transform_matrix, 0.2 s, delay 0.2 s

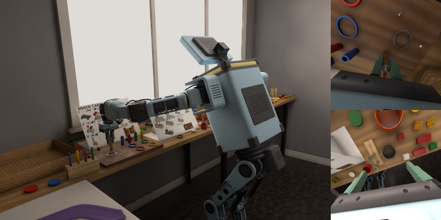R 449 -353 200, 0 0 -100, -16 -99 0, 110. L 532 534 78, 0 0 -100, -9 100 0, 19. Base. Camera -745 1248 584, 72 -66 -22, -68 -73 -4
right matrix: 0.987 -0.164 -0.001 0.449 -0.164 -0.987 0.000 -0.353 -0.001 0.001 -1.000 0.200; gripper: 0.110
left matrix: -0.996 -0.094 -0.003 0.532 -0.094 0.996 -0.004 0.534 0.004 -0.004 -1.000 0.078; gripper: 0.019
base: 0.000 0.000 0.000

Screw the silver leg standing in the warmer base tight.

left matrix: -0.997 -0.081 0.005 0.532 -0.081 0.997 -0.013 0.535 -0.004 -0.013 -1.000 0.079; gripper: 0.029
